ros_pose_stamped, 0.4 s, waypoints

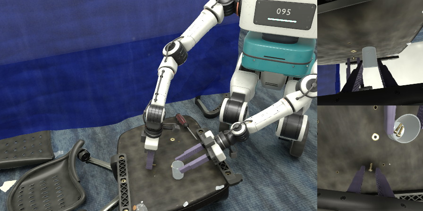R 573 -369 315, 5 -13 -99, 94 34 0, 32. L 569 -233 358, 55 -70 -45, 79 62 0, 45. Camera 1304 69 1220, -72 -38 -59, -43 90 -4
right_pose: {position: {x: 0.5735, y: -0.3687, z: 0.3151}, orientation: {x: 0.573, y: 0.817, z: -0.040, w: 0.057}}
right_gripper: {position: 0.0324}
left_pose: {position: {x: 0.5693, y: -0.2325, z: 0.3579}, orientation: {x: 0.373, y: 0.765, z: -0.231, w: 0.471}}
left_gripper: {position: 0.0447}

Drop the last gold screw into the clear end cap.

right_pose: {position: {x: 0.5737, y: -0.3688, z: 0.3149}, orientation: {x: 0.573, y: 0.817, z: -0.040, w: 0.058}}
right_gripper: {position: 0.0004}
left_pose: {position: {x: 0.5693, y: -0.2324, z: 0.3579}, orientation: {x: 0.372, y: 0.765, z: -0.230, w: 0.472}}
left_gripper: {position: 0.0418}
